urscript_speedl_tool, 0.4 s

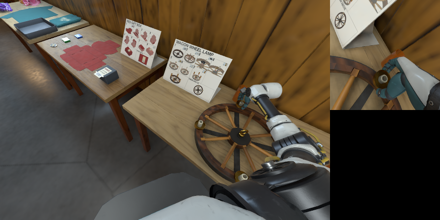R 475 628 551, -1 100 -3, 13 4 99, 53, tips 15 10 124, 24 78 125, 6 78 125, -10 43 56, -22 42 51. Base. Camera 1503, 0 78 62, 100 0 0

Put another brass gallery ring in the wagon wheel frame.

speedl(in_tool([-0.001, 0.001, 0.026, 0.00, 0.00, 0.00]), a=5)
rq_move(153)
set_thumb([0.000, 0.000, 0.000])
set_index([0.000, 0.000, 0.000])
set_middle([0.000, 0.000, 0.000])
set_ring([0.000, 0.000, 0.000])
set_little([0.000, 0.000, 0.000])
set_base([0.000, 0.000, 0.000])
